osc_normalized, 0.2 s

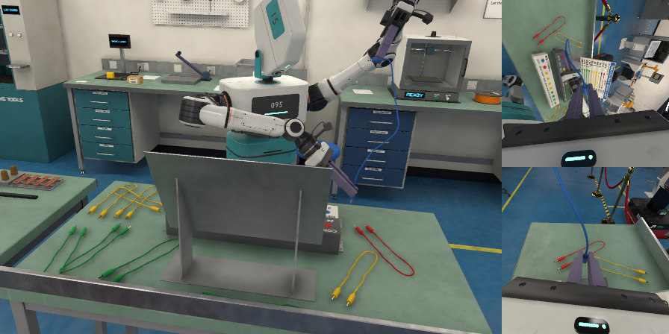R 593 24 183, 56 53 -64, 69 -73 0, 12. L 478 164 559, 34 -65 -68, 71 -30 64, 13. Base. Camera 1451 -747 725, -82 41 -39, 43 90 3

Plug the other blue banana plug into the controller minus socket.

[0.120, -0.206, 0.111, 0.000, 0.000, 0.000, 0.99, -0.021, 0.037, -0.202, 0.000, 0.000, 0.000, 1.00, 0.000, 0.000, 0.000]
